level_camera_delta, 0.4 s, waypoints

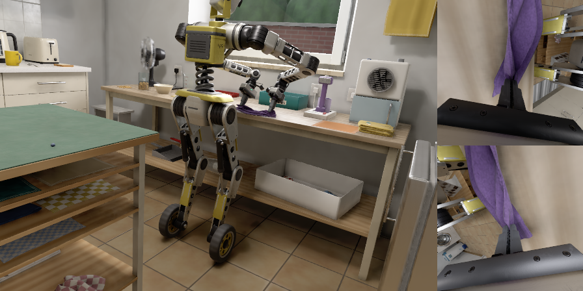R 325 309 1869, -32 87 -38, 59 50 63, 3. L 171 310 2011, -33 87 -38, -71 -49 -51, 3. Base. Camera 1121, 2 28 96, 100 -8 0

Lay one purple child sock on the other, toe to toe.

R501503501500500500497 L500502500500500500498
